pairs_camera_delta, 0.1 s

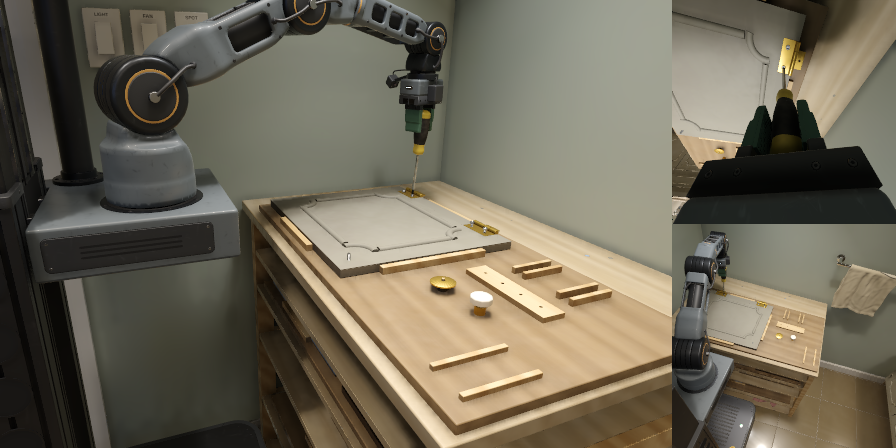R 192 -227 1127, -2 94 33, 70 -22 68, 32. Base. Camera 362, 1 -94 -33

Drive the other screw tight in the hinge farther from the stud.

position x=+0 y=+2 z=+0 rotation rx=+0.1 ry=+0.1 rz=+0.1 grip=-31 | base forward=+0 left=+0 turn_left=+0.0
